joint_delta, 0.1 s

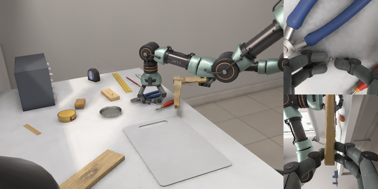R joints -5 -3 92 88 -78 88, 439 8 817, 21 98 1, -1 1 -100, 9, tips 0 -14 145, 12 12 146, -12 11 146. L joints 40 -3 63 -2 -103 14, 614 211 759, 0 0 -100, -97 -22 0, 10, tips 0 14 129, 12 -13 131, -12 -13 131. Torso joints 633. Camera 149 1296 1302, 39 -83 -39, -91 -41 -6

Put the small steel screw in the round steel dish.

R500500499502500498491t500525486i500482492m500483493 L500500500500500500491t500496500i500504500m500504500
